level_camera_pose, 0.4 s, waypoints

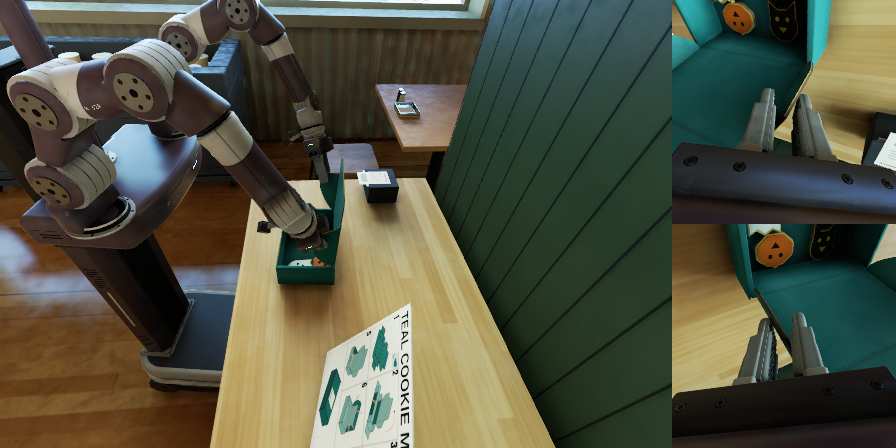R -19 576 541, 28 85 44, -21 -39 90, 19. L -13 577 803, 27 85 -46, 27 39 88, 21. Base. Camera 1545, 2 69 72, 100 -3 0
R495644385528585544479461590019 L497644451527585454527539588021 B500500500

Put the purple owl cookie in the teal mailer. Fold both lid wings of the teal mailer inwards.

R494644386528584547481457588016 L496644450527583451525543587017
